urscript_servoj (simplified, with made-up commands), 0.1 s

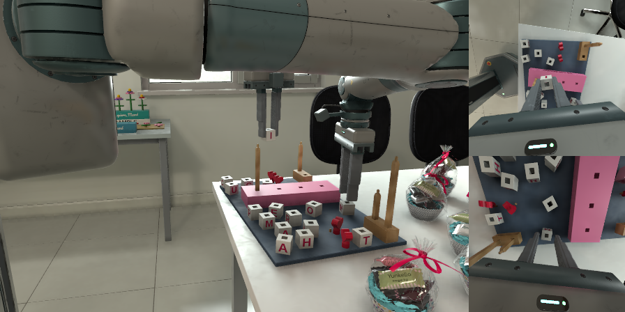R joints 88 22 -101 84 -91 78 -89, 666 -96 849, 0 0 -100, 48 88 0, 41. L joints 108 28 -109 108 102 -76 -19, 566 107 977, 0 0 -100, 100 -8 0, 28. Torso joints 687. Base. Camera 20 -628 1151, 49 83 -26, 86 -51 0
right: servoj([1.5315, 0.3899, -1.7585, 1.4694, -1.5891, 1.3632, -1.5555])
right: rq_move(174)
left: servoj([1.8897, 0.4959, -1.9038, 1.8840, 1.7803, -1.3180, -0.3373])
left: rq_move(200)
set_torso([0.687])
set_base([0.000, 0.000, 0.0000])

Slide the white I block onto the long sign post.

left: servoj([1.9139, 0.4799, -1.8690, 1.9789, 1.7941, -1.3282, -0.4351])
left: rq_move(254)
